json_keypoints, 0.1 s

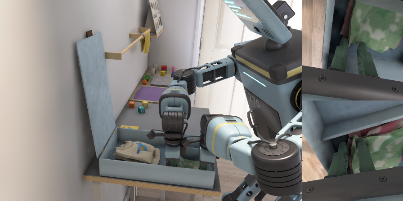R 458 89 44, -11 -11 -99, -26 -96 14, 18. L 358 116 45, 3 -15 -99, -26 -96 14, 18. Base. Camera 663 890 648, -13 -92 -38, -99 12 4
{"right": {"points": [470.7, 102.8, 162.6, 462.9, 107.2, 41.4, 453.0, 71.0, 46.7]}, "left": {"points": [354.8, 134.1, 163.7, 353.0, 98.0, 47.7, 362.8, 134.4, 42.5]}, "base": [0.0, 0.0, 0.000]}

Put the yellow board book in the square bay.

{"right": {"points": [470.5, 101.2, 178.3, 462.8, 106.6, 57.2, 452.9, 70.4, 62.1]}, "left": {"points": [354.6, 133.5, 179.3, 352.9, 97.9, 63.2, 362.8, 134.3, 58.1]}, "base": [-0.1, -0.2, 0.000]}
